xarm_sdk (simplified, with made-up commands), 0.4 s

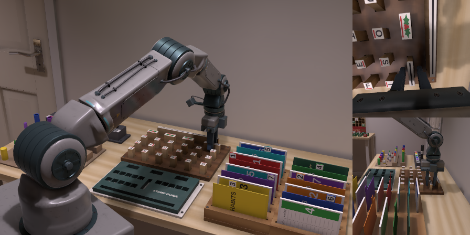R 716 140 840, 0 0 -100, 92 39 0, 25. Base. Camera -271 -719 1532, 63 66 -41, 73 -69 1
arm.set_servo_cartesian([716.5, 140.5, 840.5, -179.9, -0.1, 112.8])
arm.set_gripper_position(196)
base.move(0.0, 0.0, 0.0)

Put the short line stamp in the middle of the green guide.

arm.set_servo_cartesian([716.3, 140.7, 836.6, -180.4, 0.1, 112.8])
arm.set_gripper_position(57)
base.move(-0.1, 0.0, 0.0)
